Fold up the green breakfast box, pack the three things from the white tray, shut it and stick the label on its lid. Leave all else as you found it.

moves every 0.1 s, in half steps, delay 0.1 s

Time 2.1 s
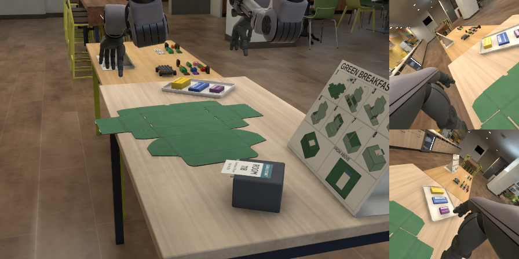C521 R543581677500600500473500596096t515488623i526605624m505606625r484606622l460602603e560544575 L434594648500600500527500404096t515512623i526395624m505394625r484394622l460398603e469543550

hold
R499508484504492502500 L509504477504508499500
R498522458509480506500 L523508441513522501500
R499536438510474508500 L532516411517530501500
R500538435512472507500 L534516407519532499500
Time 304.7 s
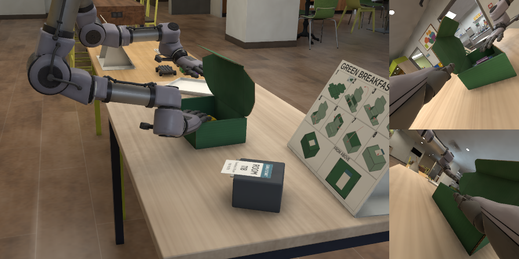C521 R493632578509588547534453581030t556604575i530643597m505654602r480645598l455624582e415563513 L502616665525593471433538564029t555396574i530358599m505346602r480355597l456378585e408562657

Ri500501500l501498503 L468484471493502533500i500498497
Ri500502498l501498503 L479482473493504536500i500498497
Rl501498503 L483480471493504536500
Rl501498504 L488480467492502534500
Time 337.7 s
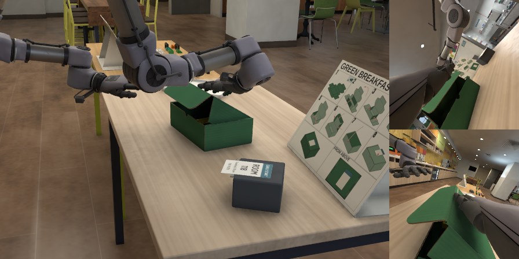C521 R514609582463592511472478593030t555604575i531645595m505653602r480645598l456620588e471563518 L460609594571570499438564546029t556396574i530357597m505347602r480356597l456378585e346554576

R499504498498502501500
R502502499
Rt503499500
R502500499497500499500t505499500 L502500499
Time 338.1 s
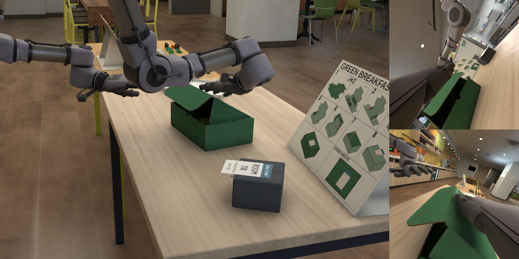C521 R514609582462592511473478594028t551605575i530644596m505654602r480645598l456620588e472563518 L460609595571570499438564546029t556396574i530357597m505347602r480356597l456378585e347555575

R508496504496498505500 L514500500495498511500
R514490510496498508500 L529500500487496521500
R522488512496498508500l500499501 L539498501485496524500
R518492512497500507500i500498502l500502497 L534498501485496524500
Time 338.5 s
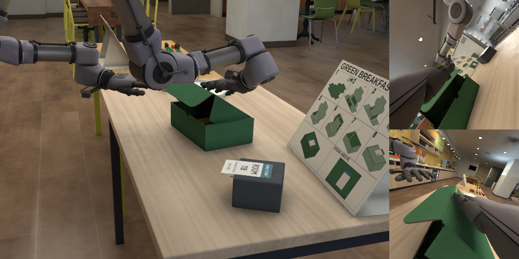C521 R516608584458591509473479594030t556604574i530644597m505654602r480645598l456620588e475561519 L464610594564577495431560541029t556396574i530357597m505347602r480356597l456378585e352556571

R516502509498500504500 L517500501
R514508507i500498502 L504500499496500508500
R508506504 L497502499493500512500
L499504498488498518500
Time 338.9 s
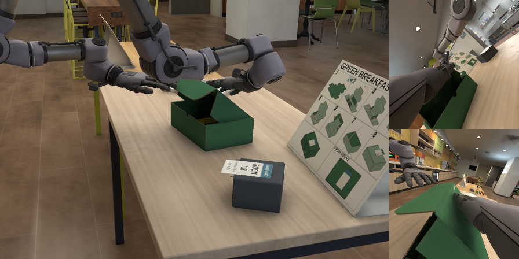C521 R519608586456589507473479594029t555604574i530643597m505654602r480645598l456620589e481559522 L467610594555583491424554536029t556396574i530357597m505347602r480356597l456378585e360559566

R502502499 L501508497486498519500
R500502500 L504514499491498516500
L511522502496500508500
L515526504r500499500
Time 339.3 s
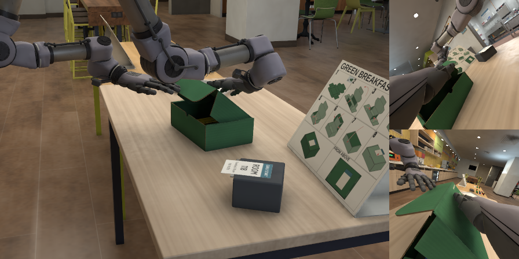C521 R520608586456589508473479594029t555604574i530643598m505654602r480645598l456620588e481558522 L467612594545588485418547531029t556396574i530357597m505347602r480355597l456378585e364561564

Ri500499501 L516526509l500501501
L518524509r500501502
L518520509r500501501
L521516510r500502502
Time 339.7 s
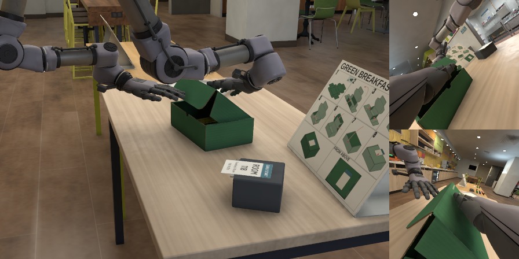C521 R519608586456589507473479594029t555604574i530642598m505654602r480645598l456620588e481558522 L471618596545588484418547531029t556396574i530357597m505347602r480354597l456379585e368563567

Ri500500499 L521516510l500500501
Ri500501499 L518514509
L511510505l500499500
L504504502
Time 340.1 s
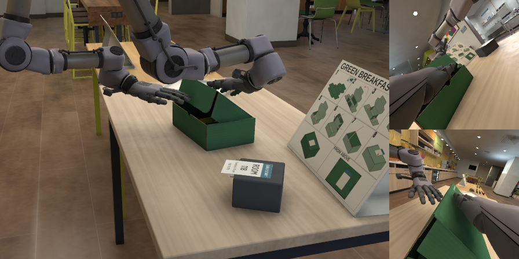C521 R520608586456590507473479594029t555604574i530643597m505654602r480645598l456620588e481558522 L475621598545588484418548531029t556396574i530357597m505347602r480355597l456379586e373565570

hold
Ll500499498
Lr500502503
hold
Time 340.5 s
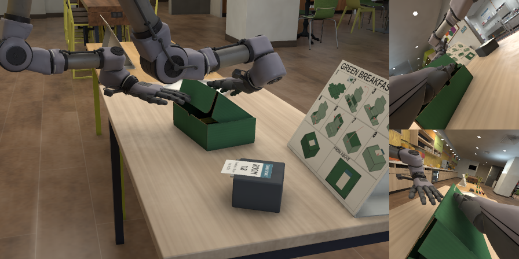C521 R520608586456589507473479594029t555604574i530643597m505654602r480645598l456620588e481558522 L475621598545588484418548531029t556396574i530357597m505347602r480354597l456378586e373565570

R501500502 Lr500502502l500499499
hold
R501500502 Lr500501501l500498498
Lr500502502l500498498
